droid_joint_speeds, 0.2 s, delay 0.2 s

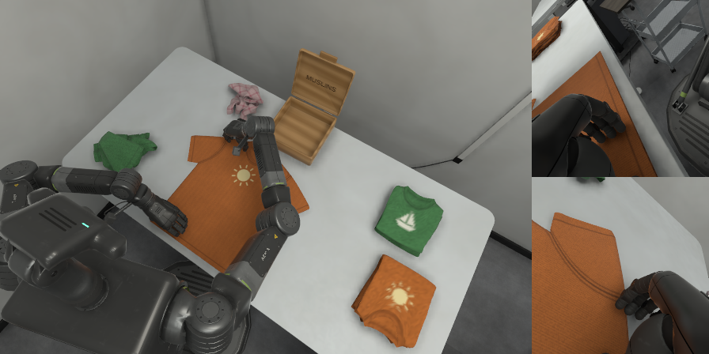R joints 69 15 -52 55 75 -67 -46, 637 -56 16, 1 0 -100, 34 94 0, 55, tips 15 12 124, 21 81 126, 4 82 125, -12 82 122, -28 84 109. L joints 63 47 -79 129 81 -61 -33, 277 59 16, 0 0 -100, 31 95 0, 55, tips 15 -12 124, 21 -81 125, 4 -81 125, -12 -82 121, -27 -84 109. Torso joints 190. Base. Camera 91 -338 1072, 39 12 -91, 28 -96 -1

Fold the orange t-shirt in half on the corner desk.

[-0.01, 0.01, 0.00, 0.02, 0.00, 0.00, 0.01, 0.46, 0.000, 0.011, 0.000, 0.002, -0.015, 0.001, 0.000, -0.014, 0.000, 0.000, -0.009, 0.000, 0.000, -0.012, 0.000, 0.00, 0.00, 0.00, 0.00, 0.00, 0.00, 0.00, 0.45, -0.002, -0.011, 0.000, 0.000, 0.009, -0.001, -0.003, 0.007, 0.000, 0.000, 0.012, 0.000, 0.000, 0.012, 0.000, 0.000, 0.000, 0.000, 0.00]
